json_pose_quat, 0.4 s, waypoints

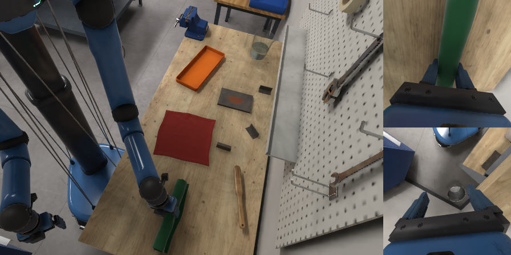R 369 -293 947, 1 0 -100, 26 97 0, 94. L 607 83 938, 27 15 -95, 82 47 31, 42. Base. Camera 779 -78 1930, -35 42 -84, 68 73 8
{"right": {"position": [0.369, -0.293, 0.947], "rotation": [0.003, 0.130, 0.991, 0.000], "gripper": 0.094}, "left": {"position": [0.607, 0.083, 0.938], "rotation": [0.079, 0.494, 0.855, 0.136], "gripper": 0.042}, "base": [0.000, 0.000, 0.000]}

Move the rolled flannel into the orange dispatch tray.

{"right": {"position": [0.368, -0.293, 0.947]}, "left": {"position": [0.575, 0.135, 0.992], "rotation": [0.079, 0.494, 0.855, 0.137], "gripper": 0.024}}
